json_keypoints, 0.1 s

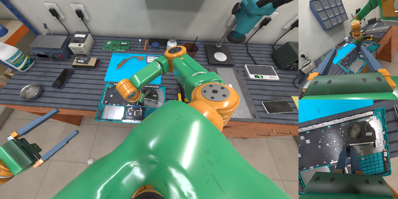R 302 -153 781, 14 -27 -95, -89 -45 0, 12. L 317 120 969, 11 -99 -7, -95 -8 -31, 80. Camera 98 -39 1280, 32 -27 -91, -65 -76 0
{"right": {"points": [285.6, -120.7, 895.9, 316.8, -145.4, 781.5, 287.9, -160.0, 781.4]}, "left": {"points": [304.2, 239.3, 977.6, 269.8, 116.2, 953.9, 364.6, 124.4, 984.7]}}

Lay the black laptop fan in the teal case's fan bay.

{"right": {"points": [285.6, -120.9, 896.0, 316.9, -145.5, 781.6, 288.0, -160.1, 781.4]}, "left": {"points": [304.3, 239.0, 977.7, 269.8, 116.0, 953.9, 364.6, 124.1, 984.8]}}
